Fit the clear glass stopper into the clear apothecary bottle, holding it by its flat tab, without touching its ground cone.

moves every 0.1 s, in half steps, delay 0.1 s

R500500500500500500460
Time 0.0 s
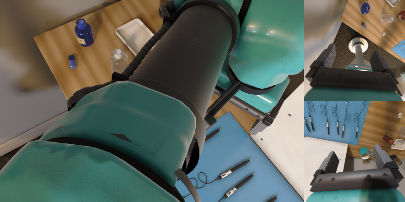C562 R534604303500600500418500557094 L422596391500600500582500442094

R487510507500500500460
R465524517500498500460
R443538530500496500463
R426548537502496500500
R420554540502496500500
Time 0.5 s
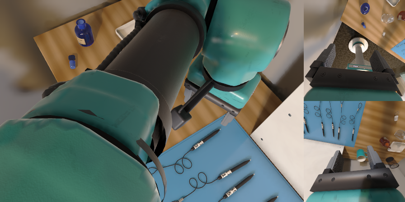C562 R525610308500600500417500556060 L422596391500600500582500442094

R418556540500494500500
R418560540500494500500
R418560540502496500500
R418562540502494500500
R420564540500494500500
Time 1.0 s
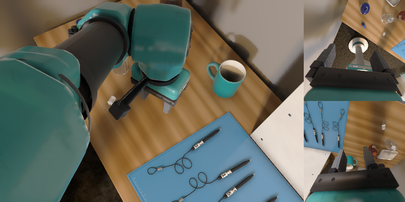C562 R505625318500600501415500553046 L422596391500600500582500442094

R422568540500494500500
R424570539502492500500
R428572537502492500500
R431574534502492500500
R437578533502492500500
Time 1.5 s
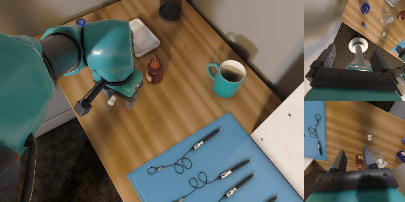C562 R483644329501600501412500547046 L422596391500600500582500442094

R443582530502492502500
R456578523502492502500
R471568516502492500500
R483554509502494500500
R491542504502496500500
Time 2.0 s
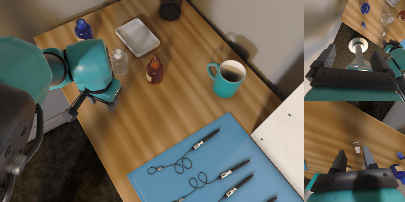C562 R469666336501600503408500539046 L422596391500600500582500442094

R496526501
R500510500
hold
hold
R500500500
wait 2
R500518500
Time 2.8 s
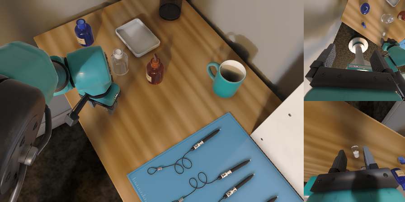C562 R469671337501600504408500538046 L422596391501600500582500442094

R500534502500500500490
R500538502
R500532502500500500492
R500528500
R500520500
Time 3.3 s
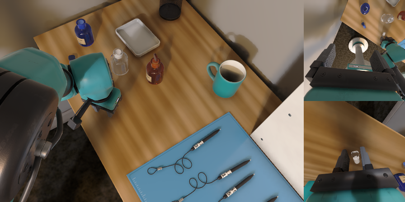C562 R469679337501600503408500538032 L422596391501600500582500442094

R500510500
R500504500
hold
R500500500500500500483
R500500500
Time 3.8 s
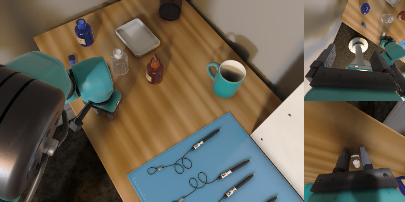C562 R469681337501600503408500538032 L422596391501600500582500442094

hold
R500502500
hold
hold
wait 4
R500486500499504506500
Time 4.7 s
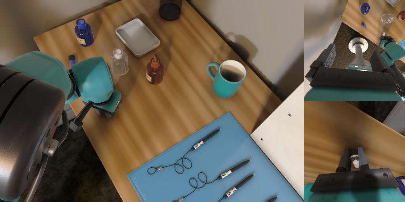C562 R469681337501600504408500538021 L422596391501600500582500442094

R498468502498512513500
R499458504500518518500
R499456506500522522500
R498456509499526527500
R496458513499526527500
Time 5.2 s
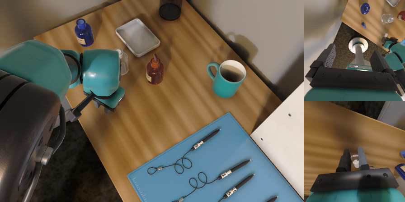C562 R468672338486599505416486552021 L422596391501600500582500442094

R499458515499526527500
R501460514499526529500
R501464516499526529500
R500466518499526527500
R502468520499528529500
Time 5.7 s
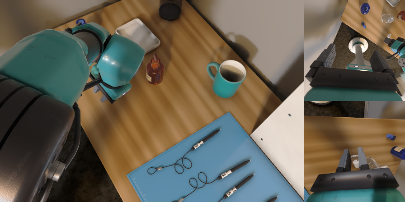C562 R468662342465593510435468569021 L422596391501600500582500442094

R502468522499528529500
R503472524499526527500
R503474524499526527500
R503476524499526529500
R503476526501526528500
